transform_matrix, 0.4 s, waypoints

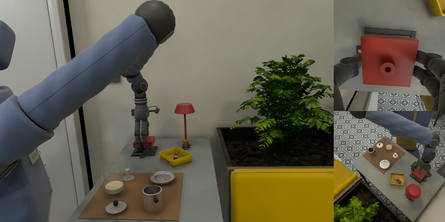R 598 196 886, 1 1 -100, -46 -89 -1, 85, tips 0 -56 177, 15 51 178, -15 51 178. Base. Camera 297 -928 1279, 35 91 -22, 93 -37 -6
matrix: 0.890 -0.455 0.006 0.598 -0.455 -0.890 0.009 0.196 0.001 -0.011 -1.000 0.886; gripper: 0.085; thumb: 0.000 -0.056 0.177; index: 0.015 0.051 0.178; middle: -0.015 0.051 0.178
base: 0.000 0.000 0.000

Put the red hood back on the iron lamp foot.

matrix: 0.890 -0.455 0.012 0.598 -0.455 -0.890 0.002 0.196 0.009 -0.007 -1.000 0.863; gripper: 0.070; thumb: 0.000 -0.040 0.176; index: 0.015 0.038 0.177; middle: -0.015 0.037 0.177
